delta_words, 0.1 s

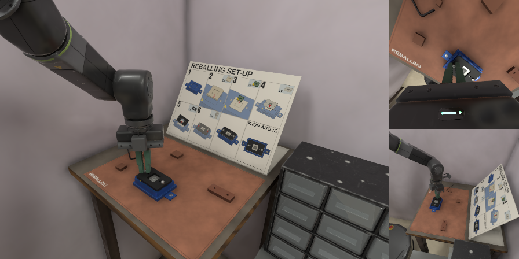R -134 357 498, 0 100 -1, 100 0 8, 7. Base. Camera 402, 0 44 90, 100 0 0

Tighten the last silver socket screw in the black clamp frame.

R left 1 cw 1 open 15 B500500500
